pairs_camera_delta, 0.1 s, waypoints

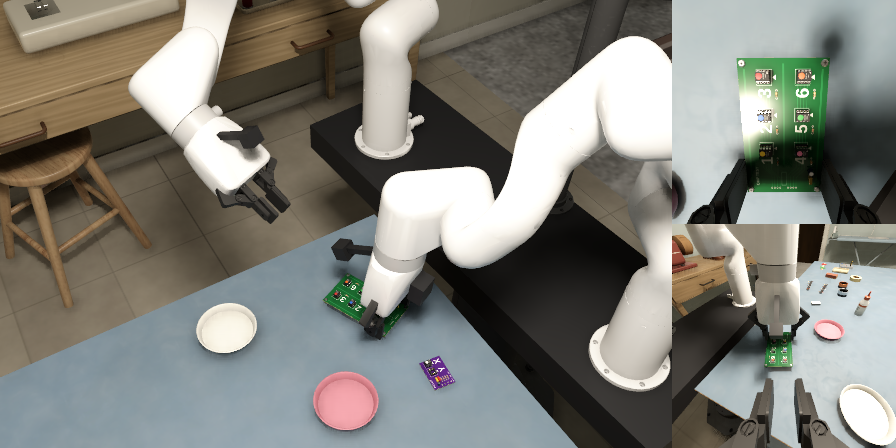R -103 -33 1115, 70 71 2, -59 59 -55, 21. L 82 136 1124, -5 65 76, 59 -59 55, 69. Camera 941, 0 -68 -73

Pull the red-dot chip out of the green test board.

R: position x=+23 y=+19 z=-6 | L: position x=+0 y=-29 z=-31 rotation rx=+0.0 ry=-0.3 rz=-0.3 grip=-10
